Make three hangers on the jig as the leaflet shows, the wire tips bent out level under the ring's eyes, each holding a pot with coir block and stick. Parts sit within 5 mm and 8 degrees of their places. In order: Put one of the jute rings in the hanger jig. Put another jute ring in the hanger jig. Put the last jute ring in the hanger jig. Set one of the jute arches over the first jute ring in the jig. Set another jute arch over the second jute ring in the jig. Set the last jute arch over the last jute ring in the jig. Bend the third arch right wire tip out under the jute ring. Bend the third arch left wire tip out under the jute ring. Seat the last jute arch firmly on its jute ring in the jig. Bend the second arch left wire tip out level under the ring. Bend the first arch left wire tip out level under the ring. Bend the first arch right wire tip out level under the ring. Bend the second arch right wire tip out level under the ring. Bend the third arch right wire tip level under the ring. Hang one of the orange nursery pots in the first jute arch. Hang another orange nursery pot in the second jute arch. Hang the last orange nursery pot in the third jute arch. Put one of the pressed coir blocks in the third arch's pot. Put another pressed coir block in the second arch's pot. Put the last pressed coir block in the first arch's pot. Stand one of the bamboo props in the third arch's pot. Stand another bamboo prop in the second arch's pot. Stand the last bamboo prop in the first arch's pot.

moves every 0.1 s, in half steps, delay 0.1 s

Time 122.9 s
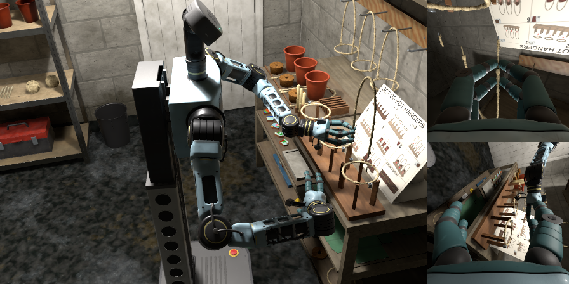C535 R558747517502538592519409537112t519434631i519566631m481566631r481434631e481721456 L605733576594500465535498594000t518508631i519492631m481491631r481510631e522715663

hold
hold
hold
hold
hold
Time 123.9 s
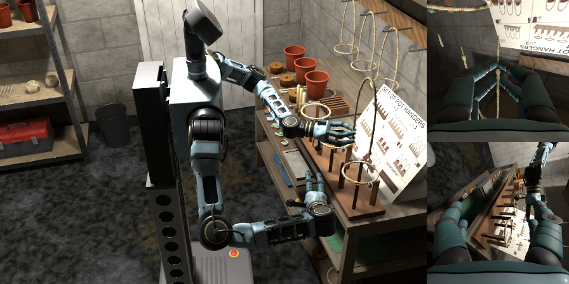C535 R559747517502538592519409537112t519434631i519566631m481566631r481434631e482721456 L606735575594498467533499594000t518508631i519492631m481491631r481510631e523717661

L495542480494488494500
L496530486497490495500
hold
hold
hold
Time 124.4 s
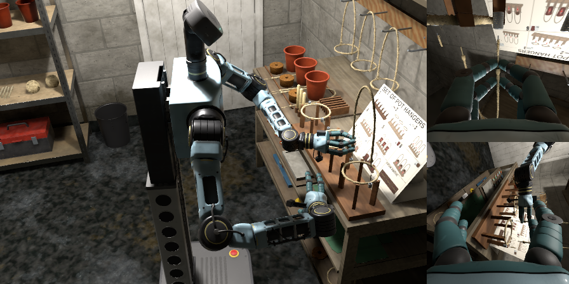C535 R559747517502538592519409537112t519434631i519566631m481566631r481434631e482721456 L605741572596495473527500596000t518508631i519492631m481491631r481510631e522722654

hold
L498500501501500502500
L498500501502500503500
L500500500503500505500
L501500502
L501502502501500506500
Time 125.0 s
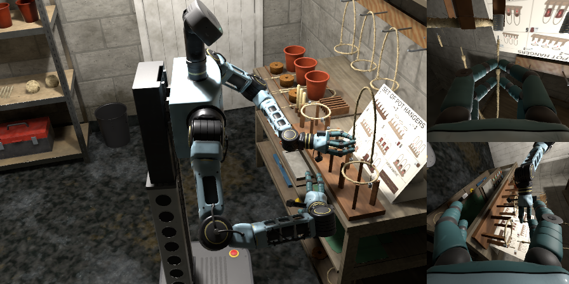C535 R559747517502538592519409537112t519434631i519566631m481566631r481434631e482721456 L606741572596497473527499596000t518508631i519492631m481491631r481510631e523722654

hold
L498506501502498503500
L498510501
L498512501
L498512501
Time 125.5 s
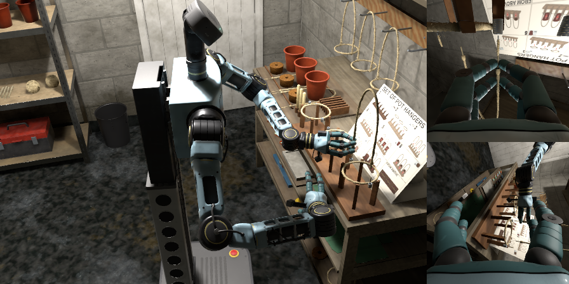C535 R559747517502538592519409537112t519434631i519566631m481566631r481434631e482721456 L606742572596500474526499596000t518508631i519492631m481491631r481510631e523722654

L498514501497500499500
L497518502
L497520502496500500500
L497518502496500500500
L499512503
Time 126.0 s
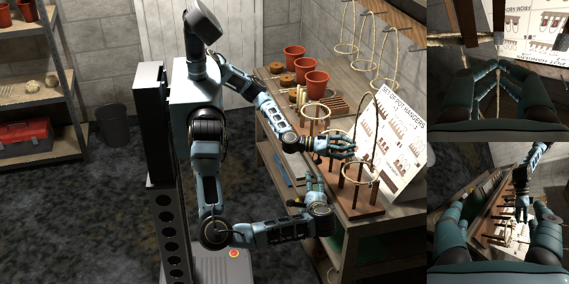C535 R559747517502538592519409537112t519434631i519566631m481566631r481434631e482721456 L606746572596499474526500596000t518508631i519492631m481491631r481510631e522723653

hold
hold
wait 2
Li500504498m500505498r500497499
Li500503498m500504498
hold
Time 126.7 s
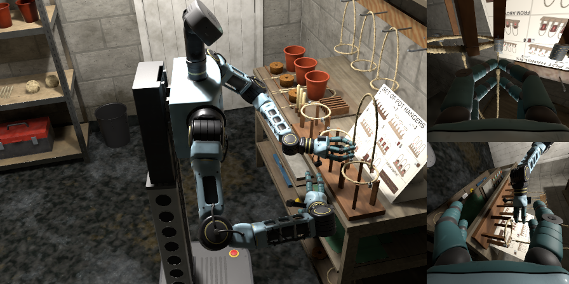C535 R559747517502538592519409537112t519434631i519566631m481566631r481434631e482721456 L606747572596499474526501596000t518508631i519492631m481491631r481510631e522724652

Lt500499500i500502499
Lm500503499r500498499
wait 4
Lt500499500i500501500m500502500r500499500
Lt500501500i500501500m500501500r500500501
Lt500502500i500498500m500498500r500502500
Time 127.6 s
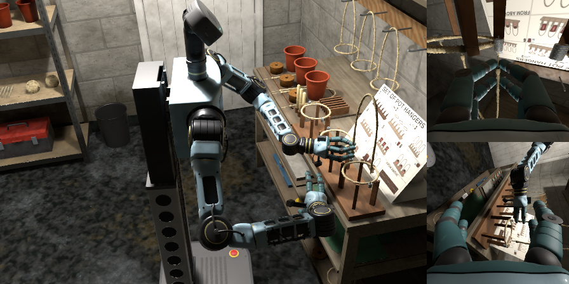C535 R559747517502538592519409537112t519434631i519566631m481566631r481434631e482721456 L606747572596499474526501596001t518508632i519491631m481490631r481510631e522724652

Lt500503500i500497500m500497500r500503500
hold
Lr500500499
Lt500502500
Lr500499500
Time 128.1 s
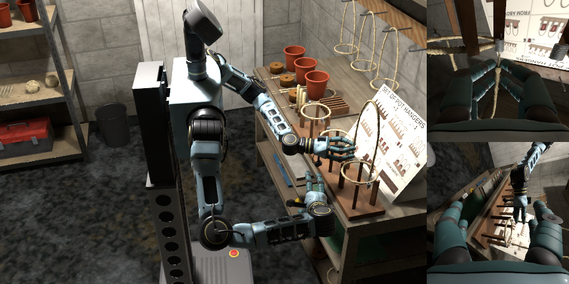C535 R559747517502538592519409537112t519434631i519566631m481566631r481434631e482721456 L606747572596499474526501596007t518511632i519489631m481487632r481513631e522724652

Lm500500499
hold
hold
hold
Lm500501500
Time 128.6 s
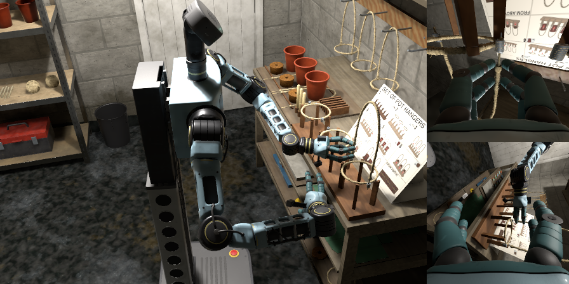C535 R559747517502538592519409537112t519434631i519566631m481566631r481434631e482721456 L606747572596499474526501596009t518513632i519488631m481487631r481512631e522724652

hold
hold
hold
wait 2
Lt500501500i500499500m500499500r500502500
hold
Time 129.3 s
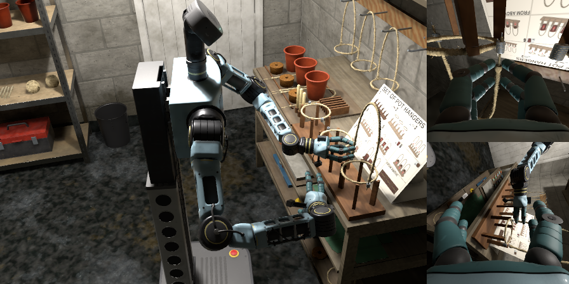C535 R559747517502538592519409537112t519434631i519566631m481566631r481434631e482721456 L606747572596499474526501596009t518513632i519488631m481487631r481512631e522724652

hold
hold
hold
Li500499500
hold
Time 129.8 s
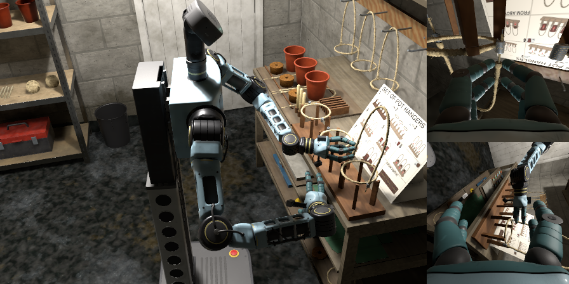C535 R559747517502538592519409537112t519434631i519566631m481566631r481434631e482721456 L606747572596499474526501596011t518514632i519487631m481486631r481514631e522724652

hold
Lt500505500i500494500m500495500r500505500
hold
hold
hold
Lr500501500
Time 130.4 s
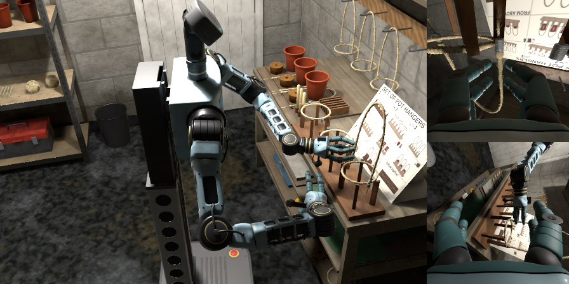C535 R559747517502538592519409537112t519434631i519566631m481566631r481434631e482721456 L606747572596499474526501596021t518519632i519482631m481482631r481518631e522724652

hold
hold
hold
L490498503
L481496507
L468494509
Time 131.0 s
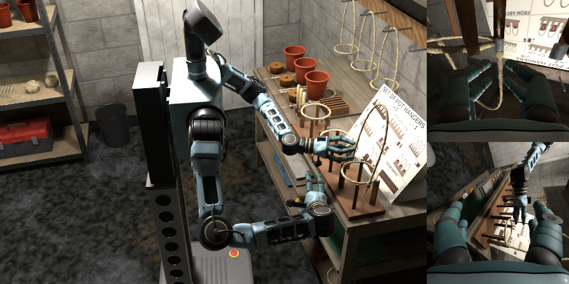C535 R559747517502538592519409537112t519434631i519566631m481566631r481434631e482721456 L605747572596499474526501596022t518519632i519481631m481481631r481519631e522724653

L460492512
L452490512
L442486516499500498500
L437484516
L439486515
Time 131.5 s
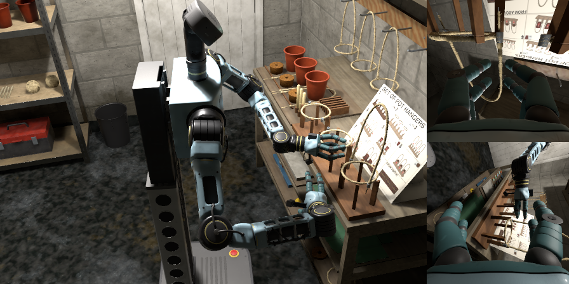C535 R559747517502538592519409537112t519434631i519566631m481566631r481434631e482721456 L597745574596499474526501596022t518519632i519481631m481481631r481519631e519724657

L453488511
L472492507
hold
hold
hold
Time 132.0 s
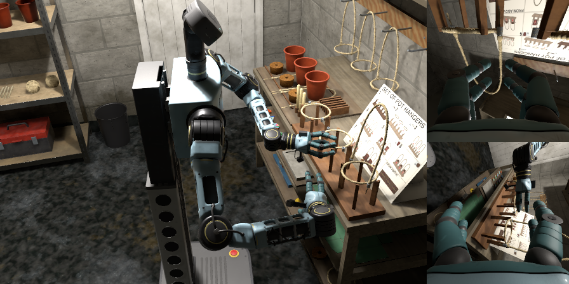C535 R559747517502538592519409537112t519434631i519566631m481566631r481434631e482721456 L589744576596499474526501596022t518519632i519481631m481481631r481519631e515724661

hold
B499504500
B498510500
B497518499
B496525499
B495532499
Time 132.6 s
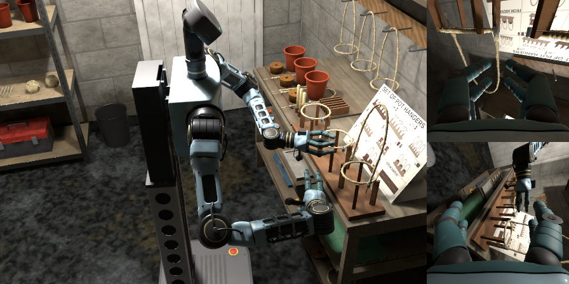C535 R558747520502538592519409537112t519434631i519566631m481566631r481434631e481721460 L589744580596499474526501596022t518519632i519481631m481481631r481519631e514724666

B494538500
B492543499
B491549499
B491554499
B490558499
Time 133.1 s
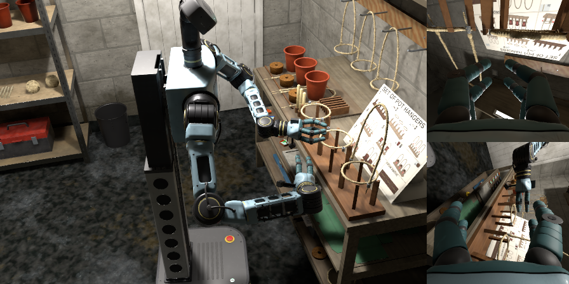C535 R553747545502538592519409537112t519434631i519566631m481566631r481434631e475721488 L584744604596499473527501596022t518519632i519481631m481481631r481519631e509724693

B489562499
B489565498
B489567498
B488569498
B488570499
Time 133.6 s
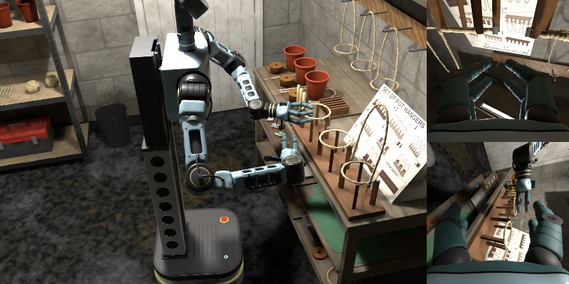C535 R546747580503538592520409537112t519434631i519566631m481566631r481434631e467721524 L577744639596499473527501596022t518519632i519481631m481481631r481519631e503724729

B488570499
B488569499
B489567498
B489565498
B489562499
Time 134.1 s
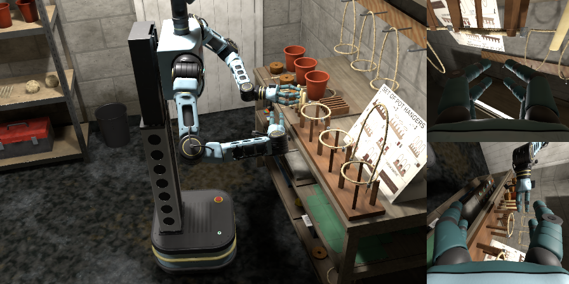C535 R539747618503538592520409537112t519434631i519566631m481566631r481434631e460721561 L570744677596499472528501596022t518519632i519481631m481481631r481519631e497724766

B490559499
B491554499
B492549499
B492544499
B493538499
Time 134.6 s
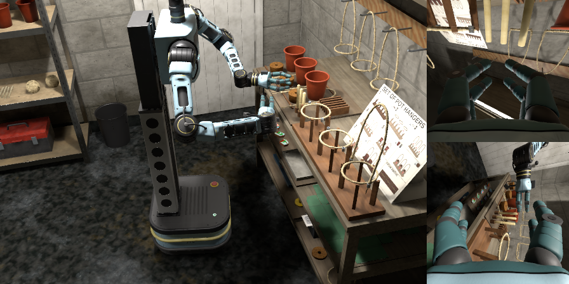C535 R533747648504539592520409537112t519434631i519566631m481566631r481434631e455721590 L565744707596499472528501596022t518519632i519481631m481481631r481519631e492724795

B495532499
B496525499
B497518499
B498510500
hold
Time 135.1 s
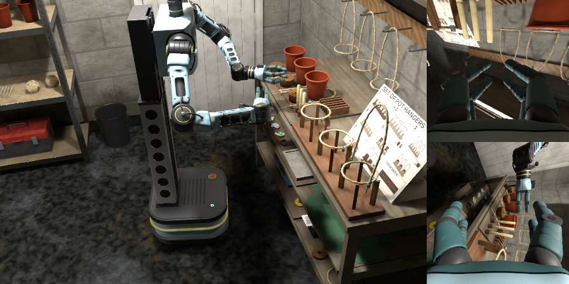C535 R531747661504539592520409537112t519434631i519566631m481566631r481434631e452721602 L563744720596499471529502596022t518519632i519481631m481481631r481519631e491724807

hold
hold
hold
hold
hold
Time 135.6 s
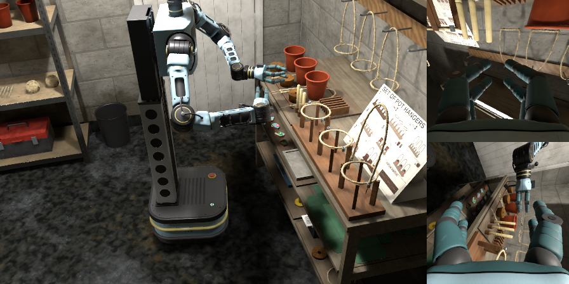C535 R531747661504538592520409537112t519434631i519566631m481566631r481434631e452721603 L563744720596499471529501596022t518519632i519481631m481481631r481519631e490724807

hold
hold
L498494524499500503500t500498499i500502499m500502499r500498499
L498490552500500504500t500495498i500505498m500506498r500494498
L499484584500498507500t500496500i500504500m500503500r500497500
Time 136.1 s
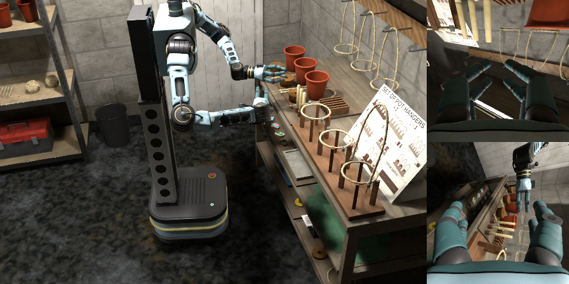C535 R531747661504538592520409537112t519434631i519566631m481566631r481434631e452721603 L563743722596500471529502596020t518518631i519482631m481482631r481518631e489723810

L499480605501498509500t500497499i500504499m500504499r500496499
L500476623499498510500m500503499
L501474632500498512500t500500501i500500501m500500501r500500501
L501474639500498512500t500501501i500499501r500501501
L499474640501496513500
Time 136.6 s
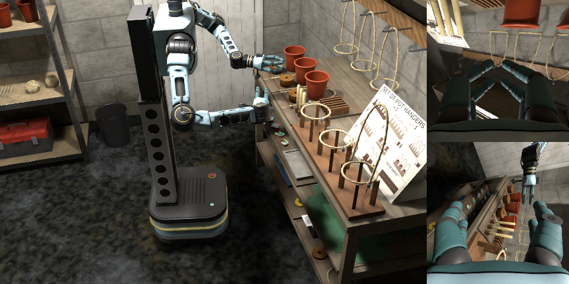C535 R530747662504538592520409537112t519434631i519566631m481566631r481434631e452721603 L563740742596506472528503596012t518514630i519486630m481487630r481514630e483713825

L500474642500496516500m500499500
L499476640500496523500
L500482637499494531500
L498484627501492537500
L498490599500492535500
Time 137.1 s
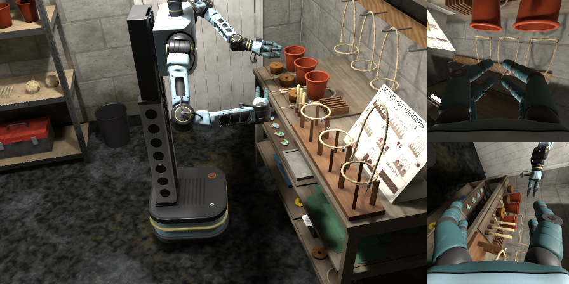C535 R530747662504538592520409537112t519434631i519566631m481566631r481434631e452721603 L563736771595520474525507597014t518515631i519485631m481485631r481515631e467694839

L497494562499496526500
L498498532498498517500e485474506
Le498486504
hold
hold
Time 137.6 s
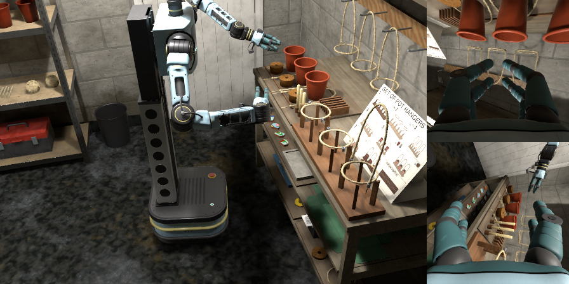C535 R530747662504538592520409537112t519434631i519566631m481566631r481434631e452721603 L563735784590536477520511597014t518515631i519485631m481485631r481515631e460685842

hold
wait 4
L497498499
L496498498
hold
hold
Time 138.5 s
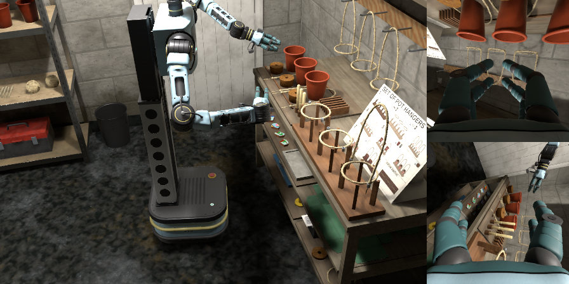C535 R530747662504538592520409537112t519434631i519566631m481566631r481434631e452721603 L563735784590536477520511597014t518515631i519485631m481485631r481515631e460684842

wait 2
R498496501 L498500501
R497492499e500492500 Le506494499
R497484499e500486500 Le508490498
R497478499e501478502 L497500499e511484498
R498472501e501472502 Le512482497
